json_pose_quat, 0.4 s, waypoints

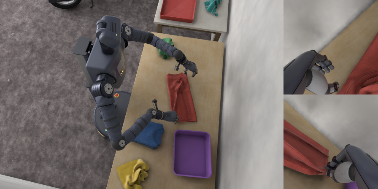R 532 -160 829, 40 9 -91, 89 21 41, 0, tips 13 41 125, 21 50 126, 2 50 125, -13 47 122, -28 49 110. L 587 201 881, 9 -1 -100, -99 12 -9, 33, tips 15 -23 124, 21 -71 126, 4 -70 125, -12 -71 122, -27 -73 109. Base. Camera 453 -776 2382, -12 44 -89, 98 21 -2
{"right": {"position": [0.532, -0.160, 0.829], "rotation": [0.131, 0.609, 0.765, 0.160], "gripper": 0.000, "thumb": [0.013, 0.041, 0.125], "index": [0.021, 0.050, 0.126], "middle": [0.002, 0.050, 0.125], "ring": [-0.013, 0.047, 0.122], "little": [-0.028, 0.049, 0.110]}, "left": {"position": [0.587, 0.201, 0.881], "rotation": [0.029, -0.662, 0.749, -0.033], "gripper": 0.033, "thumb": [0.015, -0.023, 0.124], "index": [0.021, -0.071, 0.126], "middle": [0.004, -0.070, 0.125], "ring": [-0.012, -0.071, 0.122], "little": [-0.027, -0.073, 0.109]}, "base": [0.000, 0.000, 0.000]}

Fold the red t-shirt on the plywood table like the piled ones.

{"right": {"position": [0.523, -0.162, 0.818], "rotation": [0.118, 0.613, 0.767, 0.147], "thumb": [0.019, 0.078, 0.105], "index": [0.019, 0.028, 0.115], "middle": [0.005, 0.040, 0.120]}, "left": {"gripper": 0.032, "ring": [-0.013, -0.070, 0.122]}}
